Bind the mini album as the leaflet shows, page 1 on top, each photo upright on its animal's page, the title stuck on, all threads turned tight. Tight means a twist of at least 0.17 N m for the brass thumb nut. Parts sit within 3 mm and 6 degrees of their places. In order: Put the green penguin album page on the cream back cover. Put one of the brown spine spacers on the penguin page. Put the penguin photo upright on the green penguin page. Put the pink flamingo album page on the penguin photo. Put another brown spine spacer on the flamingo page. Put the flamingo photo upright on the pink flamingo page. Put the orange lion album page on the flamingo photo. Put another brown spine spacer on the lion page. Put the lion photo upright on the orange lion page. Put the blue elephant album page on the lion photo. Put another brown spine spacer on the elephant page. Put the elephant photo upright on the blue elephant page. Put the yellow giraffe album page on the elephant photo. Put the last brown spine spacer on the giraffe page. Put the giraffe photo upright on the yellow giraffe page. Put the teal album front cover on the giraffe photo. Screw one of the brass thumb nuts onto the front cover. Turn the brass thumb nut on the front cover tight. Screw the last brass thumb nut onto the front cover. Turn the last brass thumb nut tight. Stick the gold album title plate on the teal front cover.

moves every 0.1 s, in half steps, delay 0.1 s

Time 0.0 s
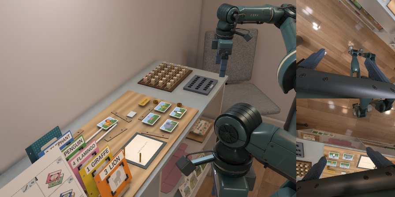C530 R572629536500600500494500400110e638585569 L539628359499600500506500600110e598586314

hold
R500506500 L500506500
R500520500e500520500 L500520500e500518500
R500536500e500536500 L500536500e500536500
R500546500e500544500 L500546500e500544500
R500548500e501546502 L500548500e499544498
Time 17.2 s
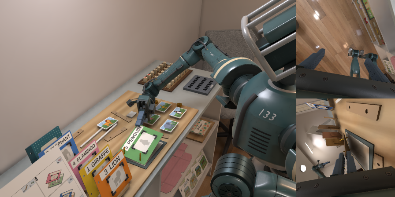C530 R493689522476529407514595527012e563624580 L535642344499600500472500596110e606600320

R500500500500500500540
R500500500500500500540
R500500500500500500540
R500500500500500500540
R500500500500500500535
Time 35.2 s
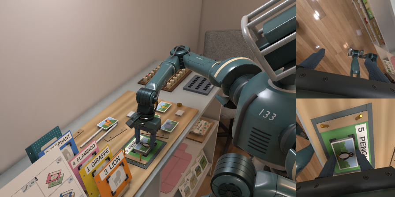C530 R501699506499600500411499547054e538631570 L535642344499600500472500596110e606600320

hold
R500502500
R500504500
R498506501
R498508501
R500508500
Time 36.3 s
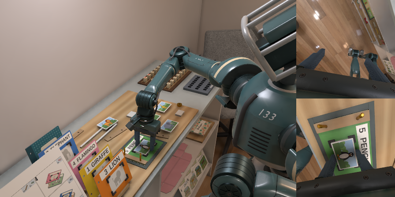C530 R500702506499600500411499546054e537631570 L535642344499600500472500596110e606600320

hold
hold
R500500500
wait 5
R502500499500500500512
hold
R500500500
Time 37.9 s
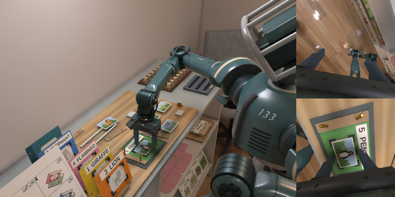C530 R501699506500600500411500546066e537631570 L535642344499600500472500596110e606600320

R484434496486512508500
R468448488469524515500
R456464483458532522500
R452474484453536525500
R452478482451534526500
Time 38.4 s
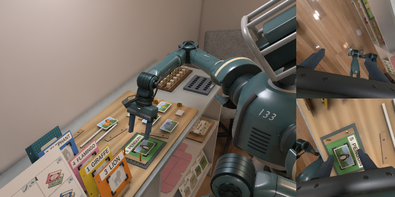C530 R493685503484596477422502563066e546627575 L535642344499600500472500596110e606600320

R448476483449532526500
R447476481445524525464
R447474481441512526500
R455474485448504522500
R467482492465500516500
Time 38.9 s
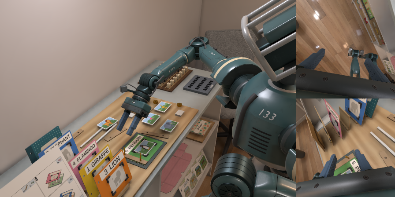C530 R479678498456567440434521572047e558624579 L535642344499600500472500596110e606600320

R475488492475498513500
R479488493476496513500
R479488493476494513500
R479490491476492513500
R478490489478492512500
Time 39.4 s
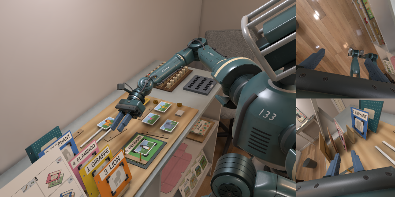C530 R472674496452544424428530563030e557625579 L535642344499600500472500596110e606600320

R480490487478492512500
R480490487478492512500
R478490487476492513500
R470498473475490513500
R461508455475490513500
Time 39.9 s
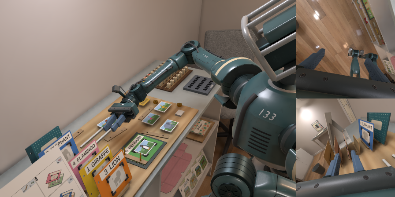C530 R466672492454520413420534550030e550627576 L535642344499600500472500596110e606600320

R467514455484494509500
R481514468e463508479
R491508484e483498490
hold
hold
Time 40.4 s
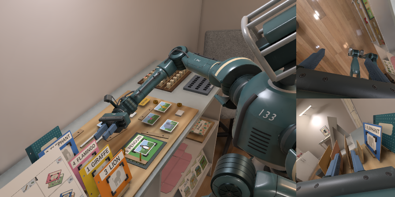C530 R460674483457509410416534543030e537631569 L535643344499600500472500596110e606600320

hold
hold
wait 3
R494500491
R488502480
R486502471
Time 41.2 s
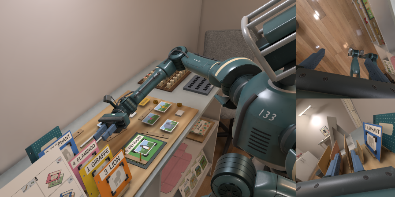C530 R459674482457509410417534543030e536632569 L535642344499600500472500596110e606600320

R484504465501500502500
R485504469
R490502478
R495500489
R497500497
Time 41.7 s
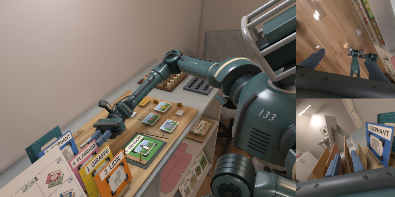C530 R455675474457509410416533543030e531634565 L535642344499600500472500596110e606600320

hold
R500500500500500500470
hold
hold
hold
hold
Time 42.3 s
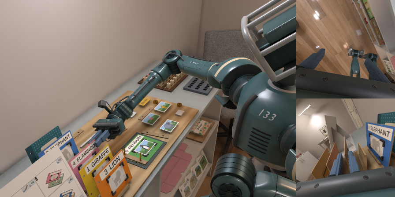C530 R455675474457509410416533543012e530634565 L535642344499600500472500596110e606600320

hold
hold
hold
R497490503
R496476507
R497462519
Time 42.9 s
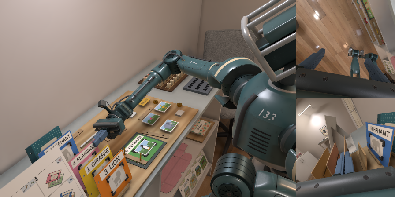C530 R455674474457509410416534543001e531634565 L535642344499600500472500596110e606600320

R504452536
R517452562
R531462585
R543476598
R549488603
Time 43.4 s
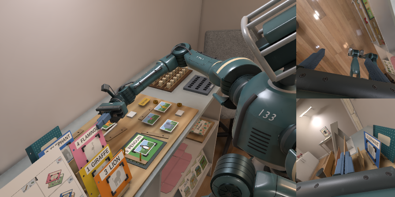C530 R458663488457509410416533544001e542628572 L535643344499600500472500596110e606600320

R552494600498498499500
R552498594498496492500
R552508571497488474500
R551518544495478458500
R544522525494476448500
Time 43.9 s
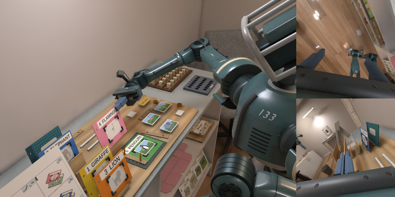C530 R473662514462512408418542540001e561625580 L535642344499600500472500596110e606600320

R541524514493476444500
R539524508491484442500
R538524508490496441500
R536522511491510442500
R532520512491520444500
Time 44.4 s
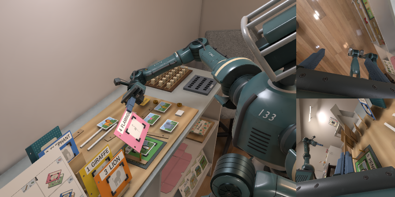C530 R484669519485518403447581523001e559625579 L535643344499600500472500596110e606600320

R526520512492528446500e544490509
R522522511493534450500e552490509
R522532511494534456500
R520542511496528462500
R510540508498516476500
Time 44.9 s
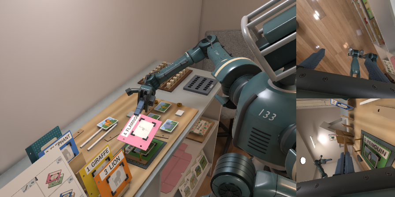C530 R492675522469521407498597523001e571622581 L535642344499600500472500596110e606600320

R503528503500506492500
R500516500
hold
R502500499500500500500
hold
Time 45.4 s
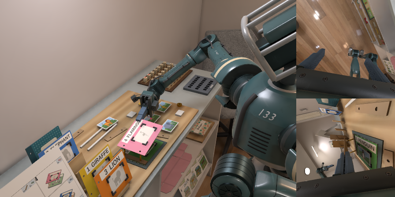C530 R493682523464524410511597522001e571622581 L535642344499600500472500596110e606600320

R500500500
R500502500
R500506500
R500508500
R499510498
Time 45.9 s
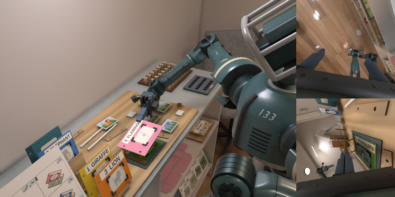C530 R493683523464524410511597522001e571622581 L535642344499600500472500596110e606600320

R499512498
R500512500
R500510500
R500510500
R500510500
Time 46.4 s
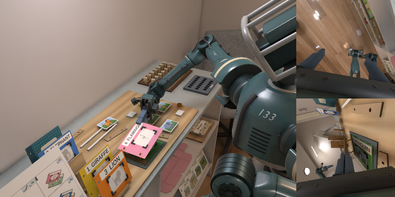C530 R493686522464524410511597522001e569623581 L535642344499600500472500596110e606600320

R500512500501500498500
R499510498507500496500
R497508497509500495500
R498504499507500496500
R500502500
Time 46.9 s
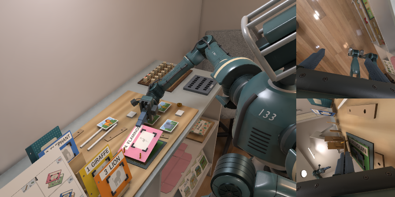C530 R493689522465529411514596526001e568623581 L535642344499600500472500596110e606600320

hold
hold
R500500500500500500540
R500500500500500500540
R500500500500500500540
R500500500500500500540
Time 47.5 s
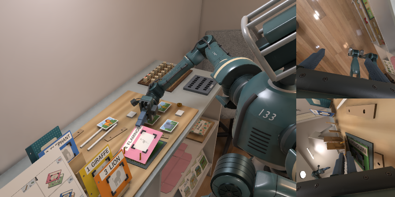C530 R493689522465530411514595527012e568623581 L535642344499600500472500596110e606600320

R500500500500500500540
R500500500500500500540
R500500500500500500540
R500500500500500500538
hold
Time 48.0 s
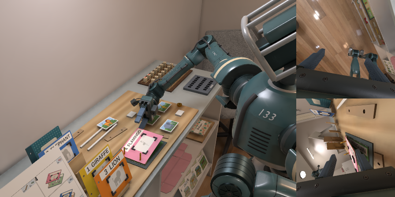C530 R493689522465530411514595527057e568623581 L535642344499600500472500596110e606600320

hold
hold
hold
R503500505
R508500512
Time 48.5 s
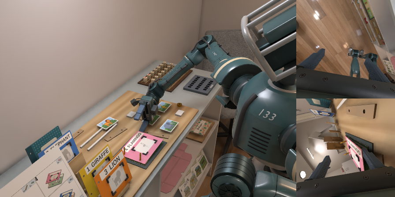C530 R493689522465530411514595527086e568623581 L535642344499600500472500596110e606600320

R510498520
R511492524
R511478524501498502500
R509456518501496502500
R501454510507484504500
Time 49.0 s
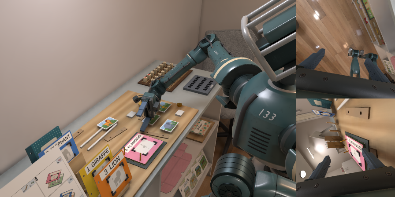C530 R496686527466530411513595527086e572621581 L535642344499600500472500596110e606600320

R486476504519462509500
R475502499526446512500
R472520495528442513500
R472526495531444516500
R470524498534446518500
